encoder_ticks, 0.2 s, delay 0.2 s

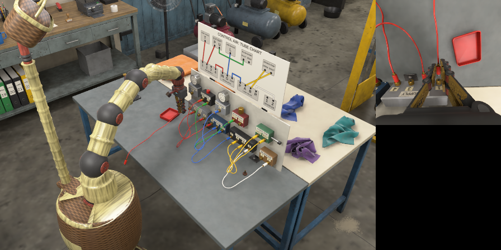R joints -10 43 20 55 -3 57 24, 809 130 96, 10 -3 -99, 22 98 0, 11. Torso joints 169. Base. Camera -584 -1046 1394, 61 50 -61, 62 -78 -2
1931,2535,2270,2675,2014,2694,2325,11,169,0,0,2048

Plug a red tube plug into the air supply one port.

1932,2544,2265,2664,2014,2701,2323,0,169,0,0,2048
